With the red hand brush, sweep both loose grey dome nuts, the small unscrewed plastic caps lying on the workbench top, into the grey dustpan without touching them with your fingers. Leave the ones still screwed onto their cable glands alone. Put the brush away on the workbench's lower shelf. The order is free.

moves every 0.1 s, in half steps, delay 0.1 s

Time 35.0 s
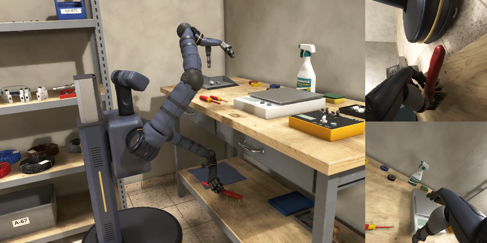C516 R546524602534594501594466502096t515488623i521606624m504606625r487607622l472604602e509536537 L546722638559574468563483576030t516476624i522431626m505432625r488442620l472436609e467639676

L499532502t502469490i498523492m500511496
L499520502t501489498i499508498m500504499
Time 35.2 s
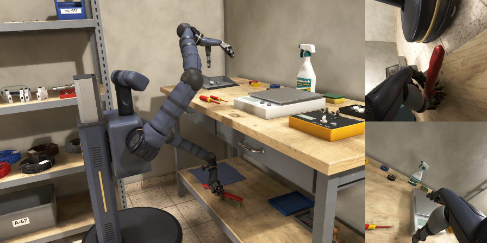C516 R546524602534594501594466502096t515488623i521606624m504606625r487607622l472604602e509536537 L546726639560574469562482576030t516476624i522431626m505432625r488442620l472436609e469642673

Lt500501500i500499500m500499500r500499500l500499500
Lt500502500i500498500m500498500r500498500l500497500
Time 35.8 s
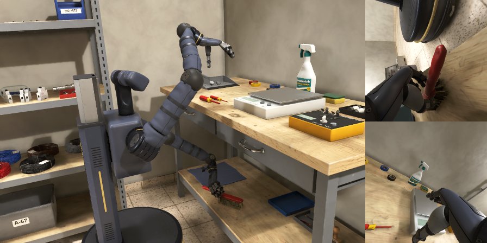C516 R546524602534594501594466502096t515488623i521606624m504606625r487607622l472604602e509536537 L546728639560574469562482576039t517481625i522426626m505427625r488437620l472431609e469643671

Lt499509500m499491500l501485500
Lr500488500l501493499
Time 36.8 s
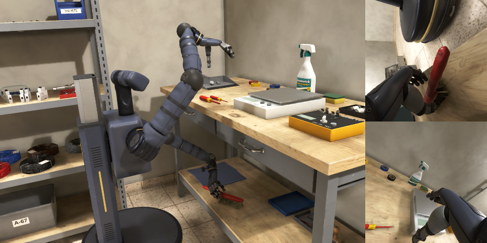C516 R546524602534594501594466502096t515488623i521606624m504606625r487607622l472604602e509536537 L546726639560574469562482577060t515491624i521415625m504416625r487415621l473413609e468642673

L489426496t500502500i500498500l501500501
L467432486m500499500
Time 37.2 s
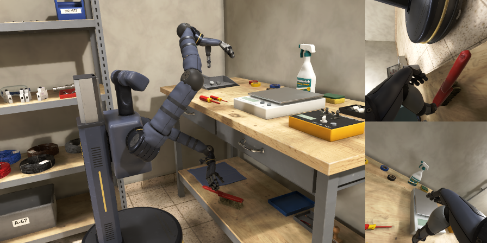C516 R546524602534594501594466502096t515488623i521606624m504606625r487607622l472604602e509536537 L542711637560574470562482577064t515493624i521414625m504414625r487413621l473412610e463634685

L420480467l499498499
L429488471l499497499
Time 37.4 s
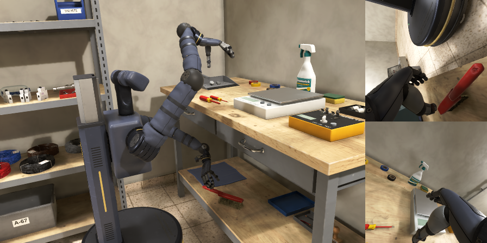C516 R546524602534594501594466502096t515488623i521606624m504606625r487607622l472604602e509536537 L534707634560574470561481577064t515493624i521413625m504414625r487413621l473414610e457630691

L450490479
L474496490
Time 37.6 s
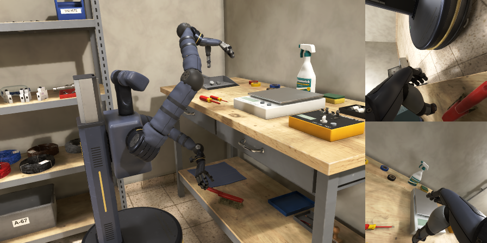C516 R546524602534594501594466502096t515488623i521606624m504606625r487607622l472604602e509536537 L526706631560574470561482577064t515493624i521413625m504414625r487413621l473414610e453628695

hold
L498500499
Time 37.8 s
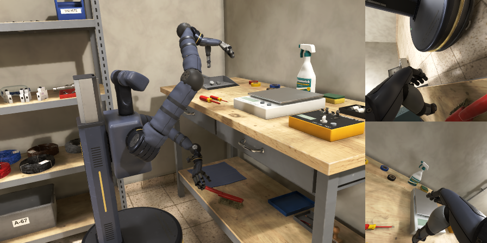C516 R546524602534594501594466502096t515488623i521606624m504606625r487607622l472604602e509536537 L523705630560574469562482577064t515493624i521413625m504414625r487413621l473414610e451627696

hold
hold
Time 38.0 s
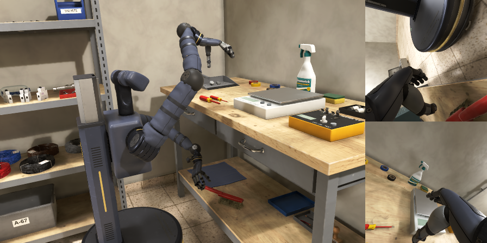C516 R546524602534594501594466502096t515488623i521606624m504606625r487607622l472604602e509536537 L522705629560574469562482577064t515493624i521413625m504414625r487413621l473414610e451627696

hold
hold
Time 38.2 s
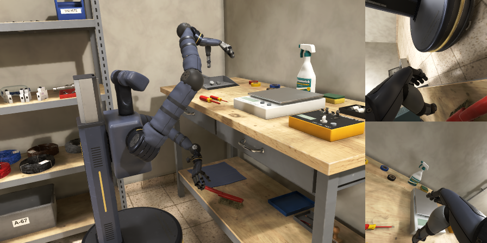C516 R546524602534594501594466502096t515488623i521606624m504606625r487607622l472604602e509536537 L522705629560574469562482577064t515493624i521413625m504414625r487413621l473414610e451627696

hold
hold
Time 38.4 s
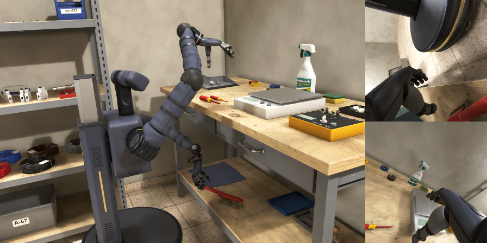C516 R546524602534594501594466502096t515488623i521606624m504606625r487607622l472604602e509536537 L522705629560574469562482577064t515493624i521413625m504414625r487413621l473414610e451627696

hold
hold
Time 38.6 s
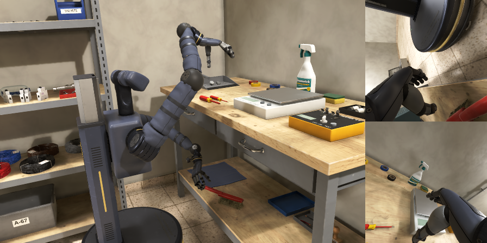C516 R546524602534594501594466502096t515488623i521606624m504606625r487607622l472604602e509536537 L522705629560574469562482577064t515493624i521413625m504414625r487413621l473414610e451627696

done
